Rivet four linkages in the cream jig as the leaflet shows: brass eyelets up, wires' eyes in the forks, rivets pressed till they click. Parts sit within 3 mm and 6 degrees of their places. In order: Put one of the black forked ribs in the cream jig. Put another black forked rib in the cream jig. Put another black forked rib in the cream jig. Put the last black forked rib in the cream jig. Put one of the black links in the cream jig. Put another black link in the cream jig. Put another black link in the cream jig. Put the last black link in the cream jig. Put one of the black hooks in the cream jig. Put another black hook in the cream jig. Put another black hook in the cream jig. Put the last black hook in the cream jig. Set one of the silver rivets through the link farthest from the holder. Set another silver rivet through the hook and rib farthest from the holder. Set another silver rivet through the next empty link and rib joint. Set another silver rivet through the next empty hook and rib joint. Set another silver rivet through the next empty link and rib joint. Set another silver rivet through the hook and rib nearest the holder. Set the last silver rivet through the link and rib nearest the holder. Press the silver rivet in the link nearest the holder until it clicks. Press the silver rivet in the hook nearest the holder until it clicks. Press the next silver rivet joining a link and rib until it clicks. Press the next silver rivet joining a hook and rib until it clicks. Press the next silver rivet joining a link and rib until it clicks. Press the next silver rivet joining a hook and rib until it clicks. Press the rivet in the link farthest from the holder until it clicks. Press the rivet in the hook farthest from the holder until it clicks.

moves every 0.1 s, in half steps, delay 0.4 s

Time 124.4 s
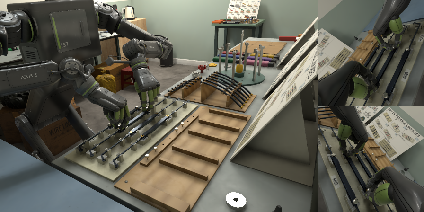C525 R461595418505600500600495494002t515538624i523556625m506555625r490543556l478542551e369542380 L481594451503600496455505589001t516461624i524447625m505444625r490457556l478458551e496560546

Rt500497500i500503500m500503500 Lt500503500i500497500m500497500
Rt500496500i500504500m500505500 Lt500505500i500495500m500495500
Rm500504500 Lt500505500i500491500m500494500r500502504l501502503
Ri500502500m500504500r500499502l500499502 Li499493500m501496500r500501504l500501503
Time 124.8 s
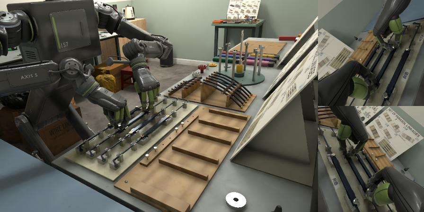C525 R461595418505600500600495494004t514537624i524556625m506555626r490543556l478542551e369542380 L481594451503600496455505589002t515462624i525447625m505443625r490457556l478458551e496560546

Rm500502500r500498504 Li499496500m501500500r500502507l501502505
R501496503r500499503l501498505 Li499500500l500501503
R501486503r500499506l500499503 L501486503r500500504l500500502
R502474501 L502476501r500500502l500500502
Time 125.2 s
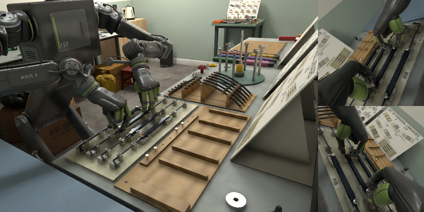C525 R461595418505600500600495494012t514533624i524560626m506560625r490543556l478542551e369542380 L481594451503600496455505589013t515467624i525440625m505437625r490458558l478459552e496560546

R514476488r500499505l500500502 L516476489r500500502
R531486472e518486497 L533484476r500500502e509482485
R551492454r500500502 L554492460r500500502l501500501e510478476
R564494443l501500502 L570496449l501500501
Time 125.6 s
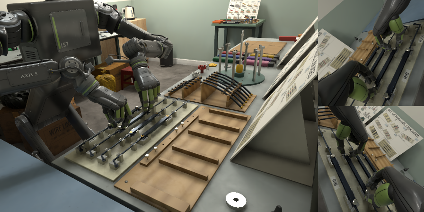C525 R461593418505600500600495494013t514533624i524561625m506561625r490541561l478540556e369542380 L481592451503600496455505589015t515468624i524439625m506438625r490459563l478460556e497560546

R572496438r500500501 L579496442
R573496436 L579496442l500501501
R567500438498500499500l500500501 L574500446
R561502445 L565502453
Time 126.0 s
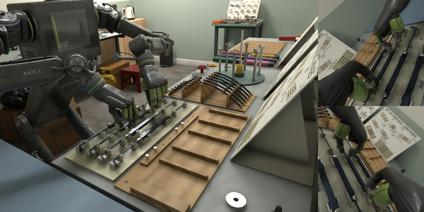C525 R470590410504600500600496494013t514533624i524561625m506561625r490540565l478540557e373539380 L490589444503600496455505589014t515468624i523439625m506438625r490459566l478460558e498556542

R544506461 L547506465
R526510476 L529510478
R511506490 L512508491
hold
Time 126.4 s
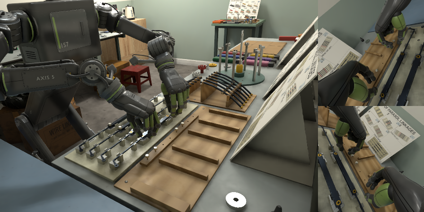C525 R485590396504600500600496494013t514533624i524561625m506561625r490540566l479540559e383539381 L507590432502600496455504589014t515468624i523439625m506438625r490459566l478461559e499553532

L498498503
hold
hold
hold
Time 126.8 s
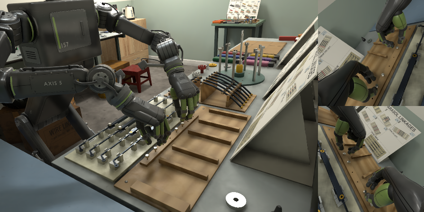C525 R490592391505600500600495494013t514533624i524561625m506561625r490540566l478540559e389540382 L513592427502600496455505589014t515468624i523439625m506438625r490459566l478461559e498552527

R501512503 L501512503498498499500
R501526503 L501524503
R500528504e505506503 L501526503
R498518503 L499516502
R499506502 L498510503
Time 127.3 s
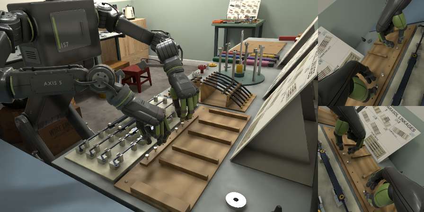C525 R490592391505600500600495494013t514533624i524561625m506561625r490540566l478540559e389540382 L513592427503600496455505589014t515468624i523439625m506438625r490459566l478461559e498552527

hold
L499498502
hold
Rt501506500i500495500m500495500 Lt500495500i500505500m500504500
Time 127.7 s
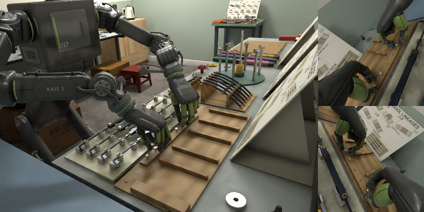C525 R490598391505600500600495494013t514533624i524561625m506561625r490540566l478540559e389542383 L513597427503600495454506589014t515468624i523439625m506438625r490459566l478461559e496555528

hold
Ri500495500m500494500 Lt500495500i500505500m500504500
Rt500501500i500495500m500494500 Lt500495500i500506500m500504500
Rt500504499i499498500m500498499 Lt499500500i500506500m500505500
Rt501509497i499497499m500497498r500500498l501500498 Lt500498499i500502499m500501500
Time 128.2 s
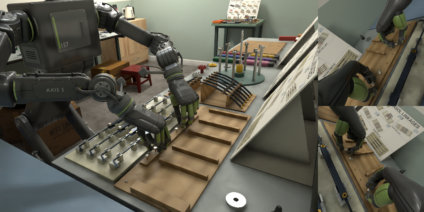C525 R490598391505600500600495494009t515535625i524559625m506559626r490540566l478540559e389542383 L513597427503600495454506589011t515466624i524441626m506440625r490459566l478461559e496555528

Rt501512496i499498498r500500497 Lt500493498i499502499m500501499r500500499
Rt501510496l501500497 Lt501487496i499502498m499502498r500500497l501499498
R499496502t500510497i499494498m499495498r500500497 L500496504i499504498m499504498
R499486502r500500497l500500498 L501486503i499506498m499506498r500500497l501499497
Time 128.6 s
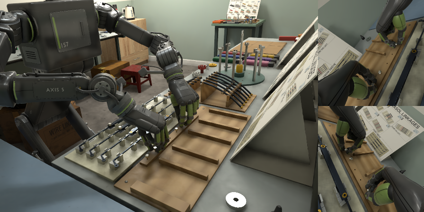C525 R490598391505600500600495494004t515536625i524555626m507556626r490540566l478540559e389542383 L513597427503600495454506589005t515465625i524446626m507444626r490459566l478461559e496555528

R499476502m499494497l500500498 L499476502r500500497e507484500
R498466503r500500497l500500498 L499466502m500506497l500500498
R497460505t501510497l500501498 L497460505r500500497l500500498
R484462519r500501497l500501498 L482464515
